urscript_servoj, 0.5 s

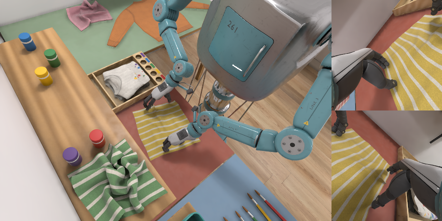R joints 23 31 -79 104 -11 -79 95, 329 -128 39, -1 0 -100, 97 -24 -1, 96, tips 15 -12 123, 21 106 124, 4 106 125. L joints 40 26 -93 88 -2 -54 83, 392 75 20, 2 0 -100, -97 24 -2, 51, tips 15 -14 125, 21 -79 125, 4 -80 125. Torso joints 432. Base. Camera 701 261 866, -39 -35 -85, -79 61 11
servoj([0.3985, 0.5372, -1.3732, 1.8064, -0.1983, -1.3763, 1.6585]) # right
rq_move(0) # right
set_thumb([0.015, -0.012, 0.123]) # right
set_index([0.021, 0.106, 0.124]) # right
set_middle([0.004, 0.106, 0.125]) # right
servoj([0.6991, 0.4560, -1.6220, 1.5413, -0.0368, -0.9402, 1.4447]) # left
rq_move(119) # left
set_thumb([0.015, -0.014, 0.125]) # left
set_index([0.021, -0.079, 0.125]) # left
set_middle([0.004, -0.080, 0.125]) # left
set_torso([0.432])
set_base([0.000, 0.000, 0.0000])

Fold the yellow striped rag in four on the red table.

servoj([0.3890, 0.5408, -1.3759, 1.8337, -0.2120, -1.4025, 1.6589]) # right
servoj([0.6882, 0.4918, -1.6209, 1.5887, -0.0509, -0.9526, 1.4489]) # left
rq_move(121) # left
set_index([0.022, -0.080, 0.125]) # left
